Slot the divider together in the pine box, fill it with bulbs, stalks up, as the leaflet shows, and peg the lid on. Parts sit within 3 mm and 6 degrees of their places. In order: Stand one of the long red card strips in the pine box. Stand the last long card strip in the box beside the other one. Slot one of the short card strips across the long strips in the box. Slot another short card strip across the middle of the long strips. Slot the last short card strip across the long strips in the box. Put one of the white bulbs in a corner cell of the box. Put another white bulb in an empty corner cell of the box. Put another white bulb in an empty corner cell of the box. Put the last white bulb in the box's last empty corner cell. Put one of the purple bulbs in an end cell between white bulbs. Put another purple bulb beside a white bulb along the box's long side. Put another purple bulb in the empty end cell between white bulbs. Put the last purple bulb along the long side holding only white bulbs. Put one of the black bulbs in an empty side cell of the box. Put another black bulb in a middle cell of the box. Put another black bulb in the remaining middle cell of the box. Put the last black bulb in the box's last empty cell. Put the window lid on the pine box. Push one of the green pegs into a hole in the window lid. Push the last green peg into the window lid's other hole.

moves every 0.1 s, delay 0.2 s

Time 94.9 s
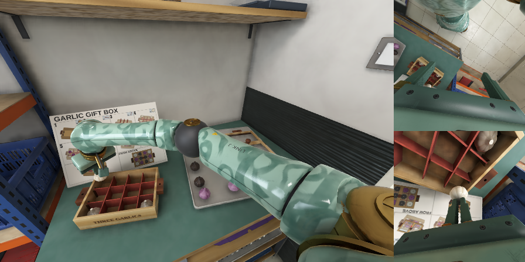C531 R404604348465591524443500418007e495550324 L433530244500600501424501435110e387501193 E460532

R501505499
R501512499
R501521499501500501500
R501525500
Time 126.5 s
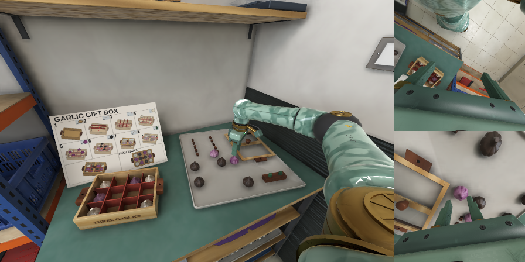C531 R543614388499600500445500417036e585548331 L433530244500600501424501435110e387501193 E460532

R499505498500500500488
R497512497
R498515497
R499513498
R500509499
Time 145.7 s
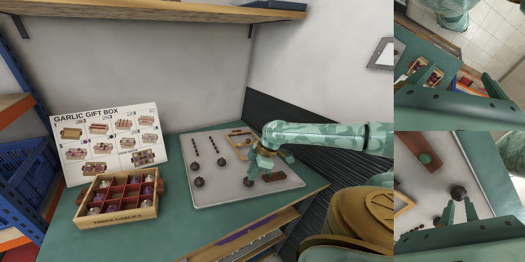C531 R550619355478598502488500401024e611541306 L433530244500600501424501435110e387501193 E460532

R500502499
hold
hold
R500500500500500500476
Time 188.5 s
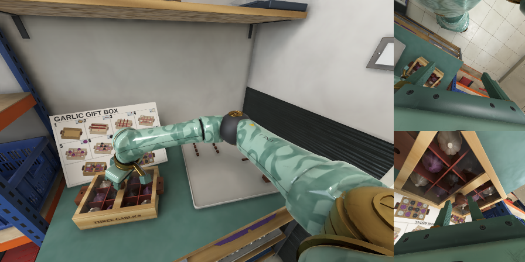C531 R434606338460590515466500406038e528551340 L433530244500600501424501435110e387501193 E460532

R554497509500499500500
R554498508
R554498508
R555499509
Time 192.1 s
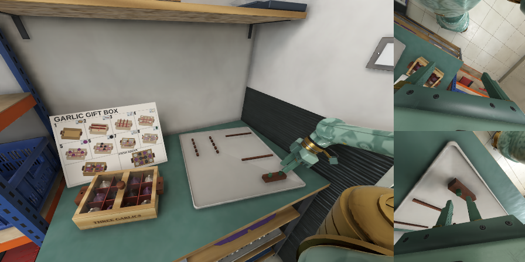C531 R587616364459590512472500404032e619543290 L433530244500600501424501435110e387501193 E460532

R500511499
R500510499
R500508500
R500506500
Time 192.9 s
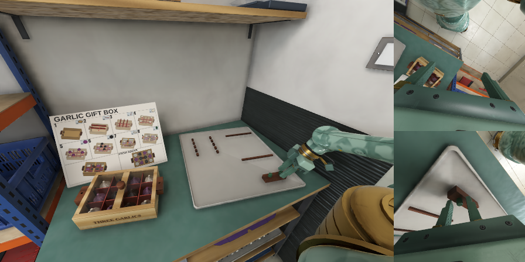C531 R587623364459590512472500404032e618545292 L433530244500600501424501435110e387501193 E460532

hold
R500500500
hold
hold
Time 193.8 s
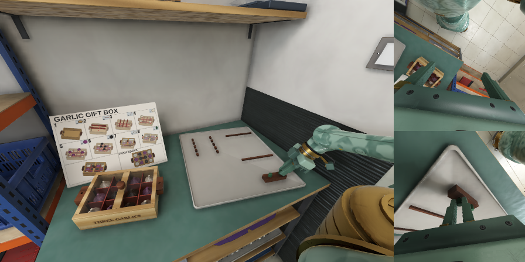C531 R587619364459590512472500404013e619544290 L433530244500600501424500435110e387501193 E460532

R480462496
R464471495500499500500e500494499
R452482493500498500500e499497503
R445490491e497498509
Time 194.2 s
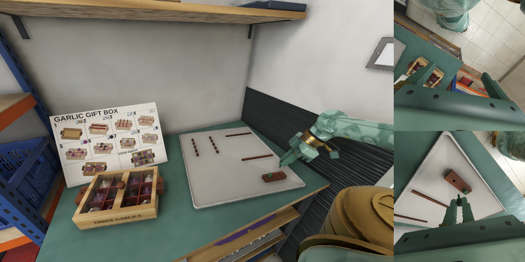C531 R579605363459591512472500404013e619539288 L433530244500600501424500435110e387501193 E460532

R443493490500498501500
R442494490500497501500
R443494491
R443494491500498501500
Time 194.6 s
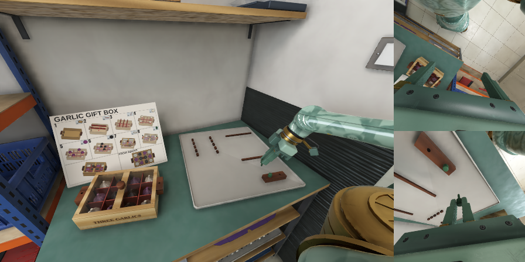C531 R556601359459591511475500403013e617538293 L433530244500600501424500435110e387501193 E460532

R443494490
R443493491500498500500
R443494491500498500500
R443494491500498501500
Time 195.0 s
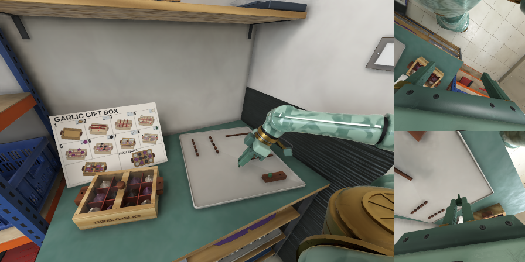C531 R533599355459591510477500403013e611539305 L433530244500600501424500435110e387501193 E460532

R443494490
R443494490500498500500
R443494490500498500500
R443495491e459509534
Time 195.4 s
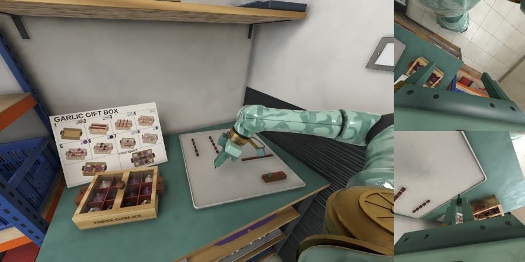C531 R509597351458591508480500402013e599543320 L433530244500600501424500435110e387501193 E460532

R443496491501498501500e453505532
R443497490e452505528
R443499490500498500500
R443500490
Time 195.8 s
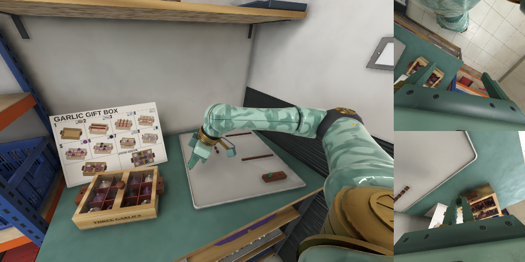C531 R485595347458590508482500402013e580546334 L433530244500600501424500435110e387501193 E460532

R443501490500498501500
R444502491501498501500
R444503490
R444504490501498501500
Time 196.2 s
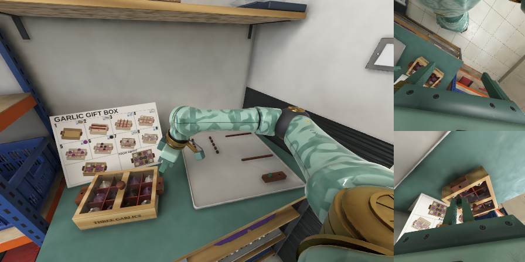C531 R461596343458591506485500401013e556549341 L432530244500600501424500435110e387502193 E460532

R443506491
R444507491500498501500
R444508491
R445508491500498501500e446502487
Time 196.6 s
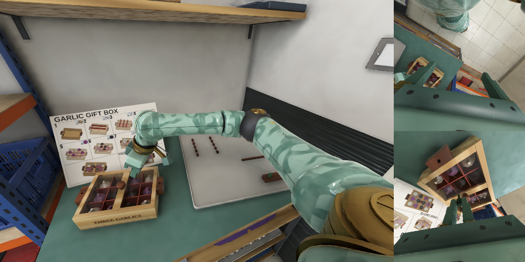C531 R437598339458591505487500401013e533552341 L432530244500600501424500435110e387502193 E460532

R444508491
R445507492501498500500
R445508491
R448508492501499501500
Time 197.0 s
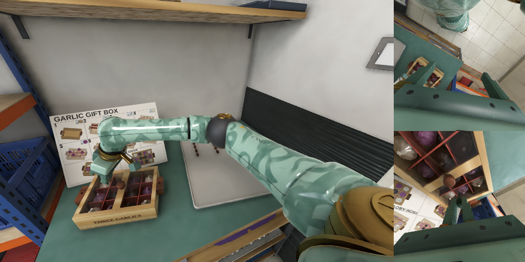C531 R414601334458591504490499401013e509552333 L433530244500600501424500435110e387501193 E460532

R460506494
R475504497501499501500
R488503500
R497504501
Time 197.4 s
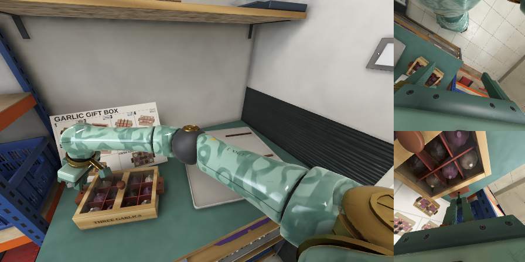C531 R396604331458591503491500400013e492553320 L433530244500600501424500435110e387501193 E460532

hold
R501502501
hold
hold
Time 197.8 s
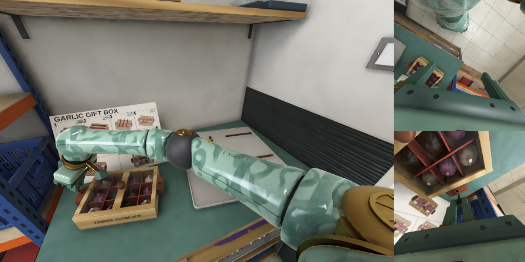C531 R395605331457590504492500400013e490554319 L433530244500600501424500435110e387501193 E460532

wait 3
R502500500
hold
hold
R500499500
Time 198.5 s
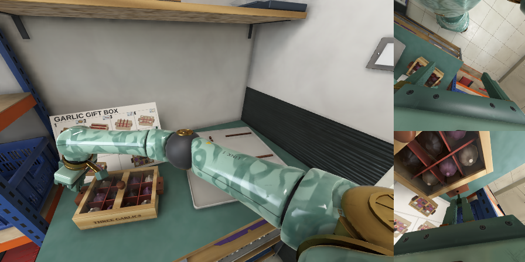C531 R396605332457590504492500400013e491554319 L433530244500600501424501435110e387501193 E460532

hold
hold
R500501500
R500504500500500501500
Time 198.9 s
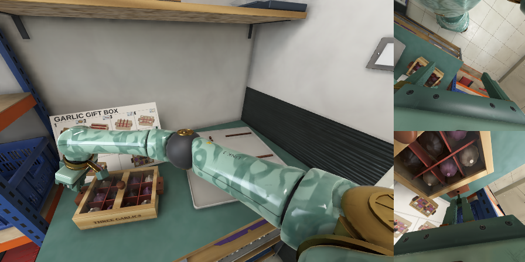C531 R395605332457590504492500400013e491554319 L433530244500600501424501435110e387501193 E460532

R500506500
R501506501
R501506500
R500506500
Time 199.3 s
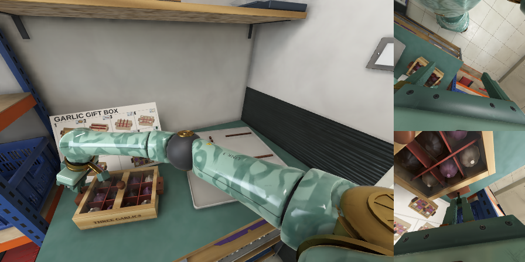C531 R395608332457590504492500400013e491556319 L433530244500600501424501435110e387501193 E460532

R500507500
R500506500
hold
R500503500
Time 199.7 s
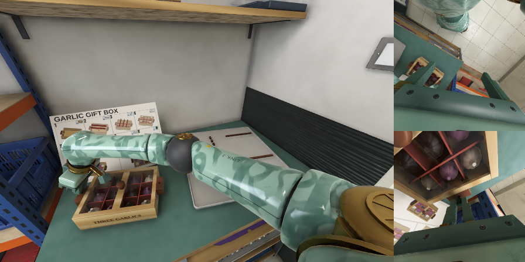C531 R395610332457590503492500400013e491557319 L433530244500600501424501435110e387501193 E460532

hold
hold
R500502500
R500504500
R500505500
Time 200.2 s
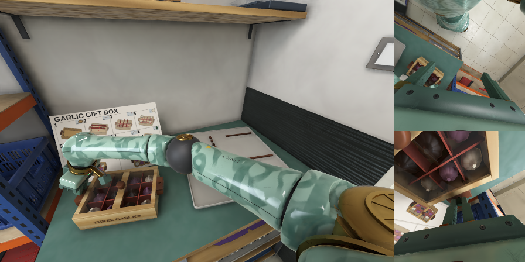C531 R395611332457590503492500400013e490557318 L433530244500600501424501435110e387501193 E460532

R500504500
hold
hold
hold
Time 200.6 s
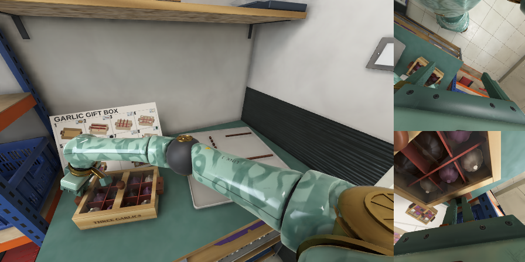C531 R395612332456590504492500400013e490558318 L433530244500600501424501435110e387501193 E460532

R500502500500500500511
hold
hold
hold
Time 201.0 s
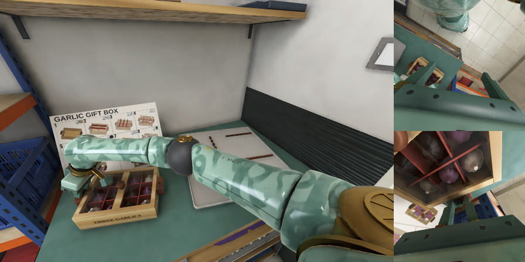C531 R395613332456590504492500400024e491558318 L433530244500600501424501435110e387501193 E460532

R500495500
R500487500
R510482501500502499500
R528484504499503498500
R544490507499505497500e540492533
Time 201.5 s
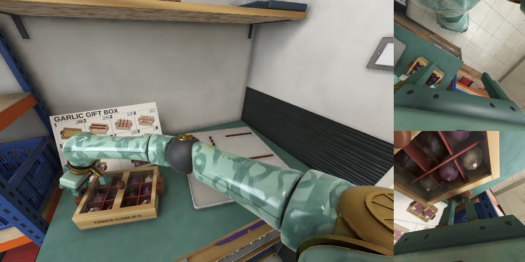C531 R397609332457590504491500400024e492557320 L433530244500600501424501435110e387501193 E460532

R553494509499506496500e546492533
R557498509498506496500e548493529
R558499509498506495500
R559498509498507495500
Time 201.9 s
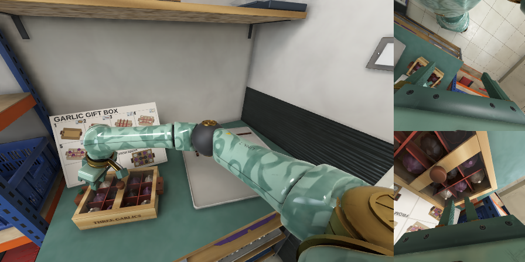C531 R417606336461592506483500401024e511554333 L433530244500600501424501435110e387501193 E460532

R559499509498507495500
R559499509498507495500
R559499509498506495500
R559499509499506495506
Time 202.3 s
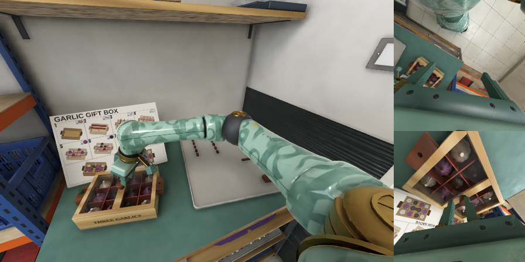C531 R441605340467594508473499404024e531551340 L432530244500600501424501435110e387502193 E460532

R558499509499507495500
R559499509498507495506
R559500509498507495500
R559501509498506496500
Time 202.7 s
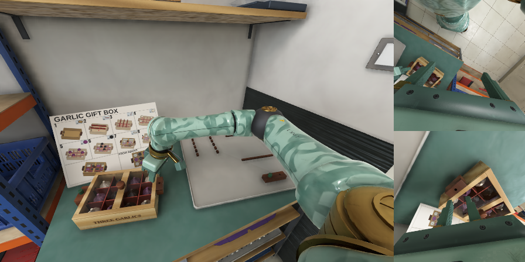C531 R465605344474596510464499407036e552549342 L432530244500600501424501435110e387502193 E460532

R558502509498506496500
R559502509497507495500
R559503509497507495500
R559504509498507496500
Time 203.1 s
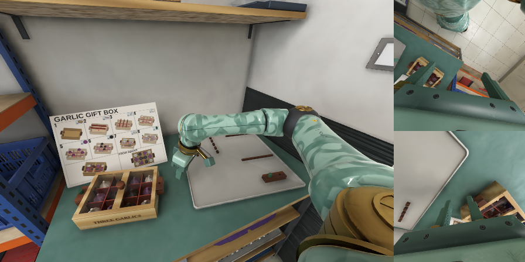C531 R488606348479597509455499411036e572547337 L432530244500600501424501435110e387502193 E460532

R559504508498507496500
R559504508497507495500
R559505508497506495500
R558506509498506496500
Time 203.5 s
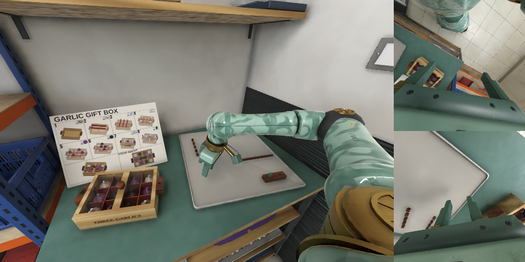C531 R512607352486599508446499416036e590546328 L432530244500600501424501435110e387502193 E460532

R558506508498507496500
R558506508497507496500
R557506508497507496500
R558506509497507496500e521498476
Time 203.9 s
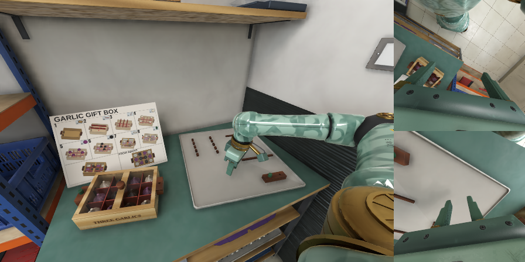C531 R536610356491599505439499421036e603543317 L432530244500600501424501435110e387502193 E460532

R558505508498507496500
R557505508498507497500
R555506507498506496500
R547505506498505496500
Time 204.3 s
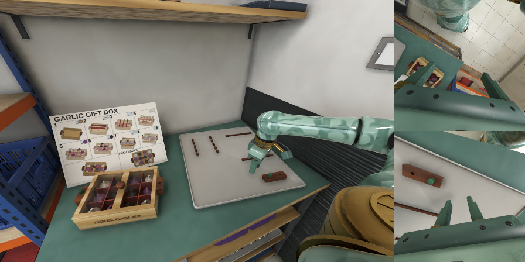C531 R560612359496600502431499428036e611542306 L433530244500600501424501435110e387501193 E460532

R534503505498504497500
R519501503
R508501501500501499500
R502501500
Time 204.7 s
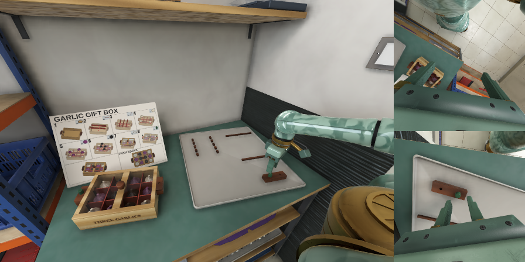C531 R575614362499600500427499432036e613540303 L433530244500600501424501435110e387501193 E460532

hold
hold
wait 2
R499500499
hold
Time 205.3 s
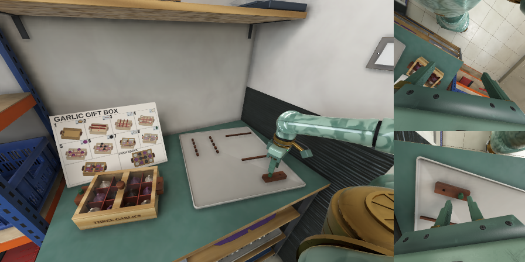C531 R576614362500600500427500432036e613540303 L433530244500600501424501435110e387501193 E460532

hold
hold
R499503499500500500495
R498507499
R498510499
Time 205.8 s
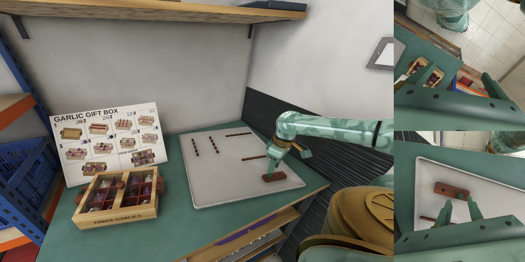C531 R575615362500600500427500432032e613540303 L433530244500600501424501435110e387501193 E460532

R498510499
R499511499
R500510499
R500509500
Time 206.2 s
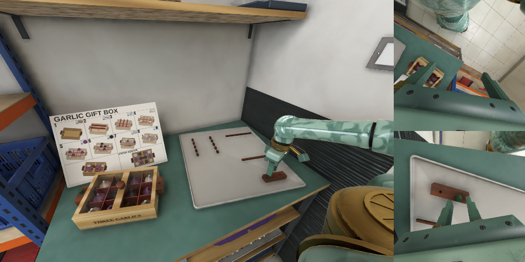C531 R574620361500600500427500432031e612541304 L433530244500600501424501435110e387501193 E460532

R500509500e499504502
R500507500e499504502
R500504500e500502500
hold
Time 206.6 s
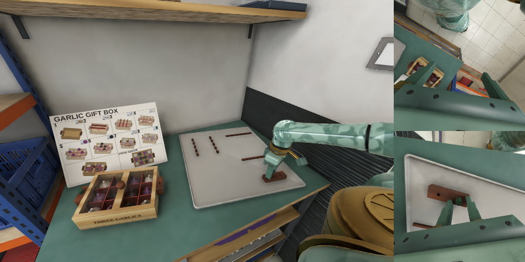C531 R574623361500600500427500432031e612542305 L433530244500600501424501435110e387501193 E460532

hold
hold
R500499500500500500469
hold
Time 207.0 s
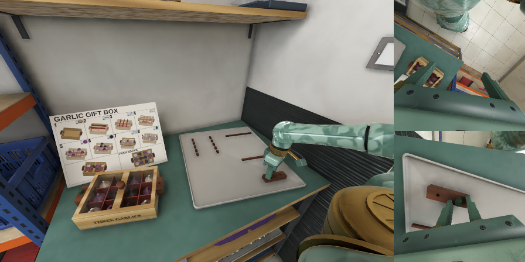C531 R574624361500600500427500432031e612542305 L433530244500600501424501435110e387501193 E460532

hold
R500500499
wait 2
R500492499
R500483499
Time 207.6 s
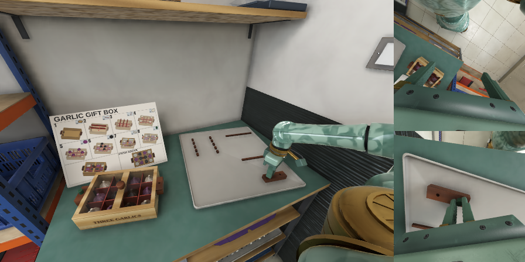C531 R574624361500600500427500432014e612542305 L433530244500600501424500435110e387501193 E460532

R498470499
R495462499
R483462498
R469469496
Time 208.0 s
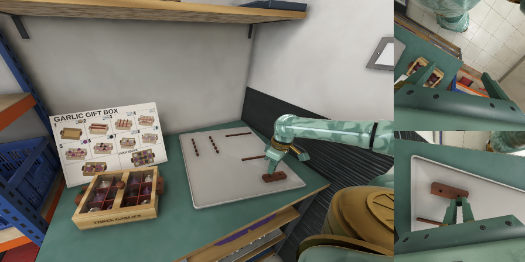C531 R574613361500600500427500432014e613540303 L433530244500600501424500435110e387501193 E460532

R456481494500501500500
R449489492
R446493492
R445494492
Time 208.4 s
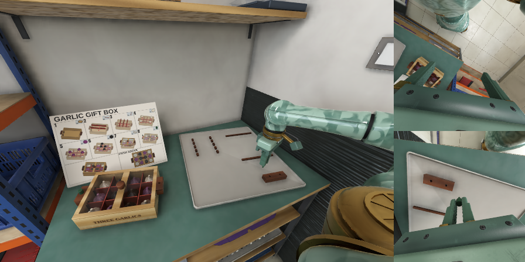C531 R557604359500600500426501433014e609540309 L433530244500600501424500435110e387501193 E460532

R445495491499501501500
R446495491
R446496491
R445497492500501500500e464504530
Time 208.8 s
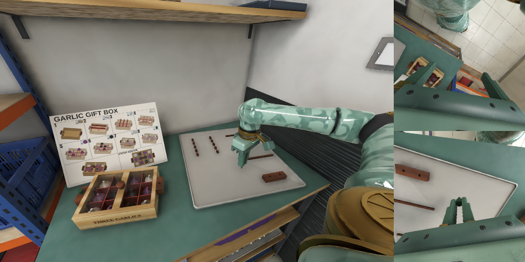C531 R535601355500600500425500433014e599543321 L433530244500600501424500435110e387501193 E460532

R446499492e461502528
R446499492
R446502491
R446502492501501501500
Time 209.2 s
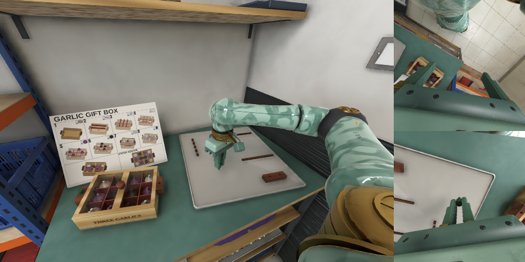C531 R512601352501600499425500434014e582545333 L433530244500600501424500435110e387501193 E460532

R446503492
R446504491
R446505491500501501500
R447506492
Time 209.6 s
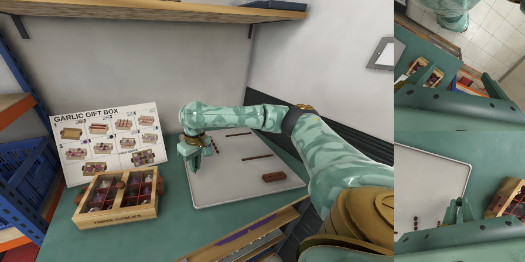C531 R489602348501600500424501435014e561547340 L433530244500600501424500435110e387501193 E460532

R448506492
R452505493
R463503494
R475502496
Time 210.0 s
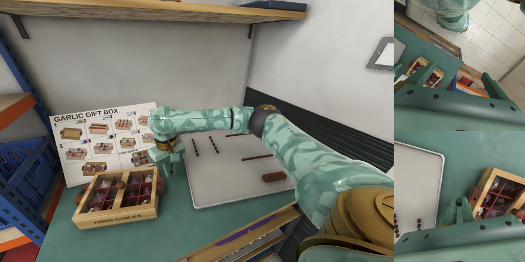C531 R468605345501600499424500436014e540549342 L433530244500600501424500435110e387501193 E460532

R488503499
R497504500
R501503500
hold
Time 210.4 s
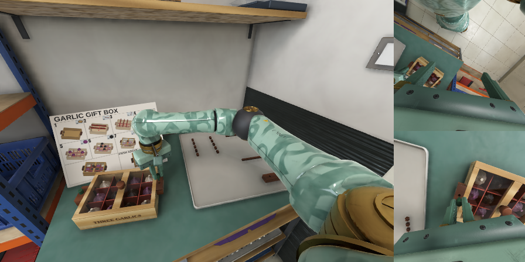C531 R461606344500600500424500435014e533550341 L433530244500600501424500435110e387501193 E460532

hold
R500500500
hold
hold
R501500499500501500500
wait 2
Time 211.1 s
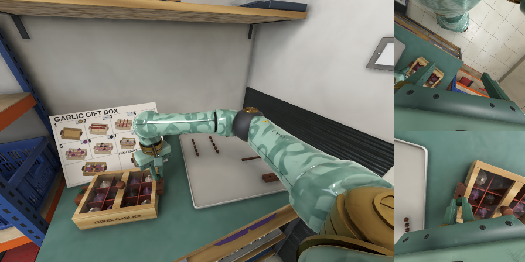C531 R461607344500600500424500436014e534550341 L433530244500600501424501435110e387501193 E460532

R500501500
R500503499
R500505499
R501506499
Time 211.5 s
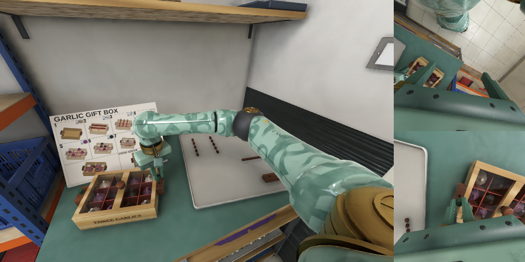C531 R461607344500600500423500436014e534550341 L433530244500600501424501435110e387501193 E460532

R501506500
R500506500
R500506500
R500505499
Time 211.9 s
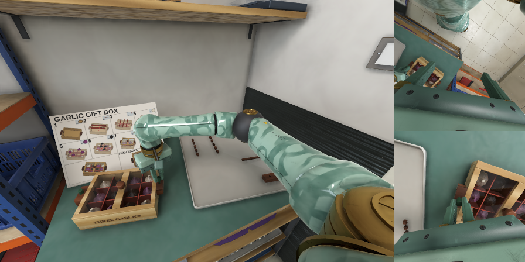C531 R461610344500600500423500436014e534552341 L433530244500600501424501435110e387501193 E460532

R501503499
hold
hold
hold
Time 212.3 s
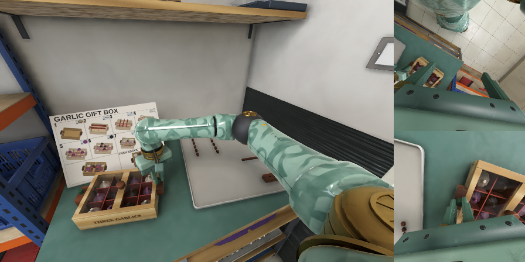C531 R461612343500600500423500436014e534553341 L433530244500600501424501435110e387501193 E460532

R500501500
R500503500
R500504500
R500504500
hold
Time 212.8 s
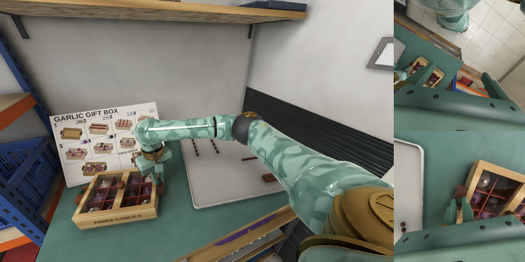C531 R461613343500600500423500436014e534553341 L433530244500600501424501435110e387501193 E460532

R501501499
hold
hold
R500501499500500500511
hold
